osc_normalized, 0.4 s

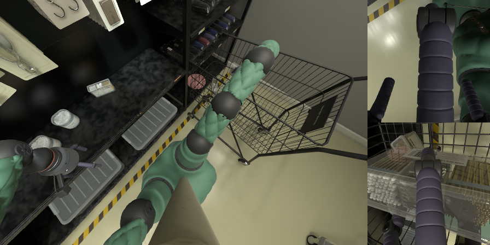R 129 -810 736, 36 -3 -93, -81 -50 -30, 65. L 325 186 932, 0 0 -100, 0 -100 0, 102. Camera 7 -46 1457, 23 -28 -93, -77 -64 0

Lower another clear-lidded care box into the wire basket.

[-0.001, -0.004, -0.586, -0.002, -0.003, -0.006, -0.08, 0.000, 0.000, 0.000, 0.000, 0.000, 0.000, -1.00]
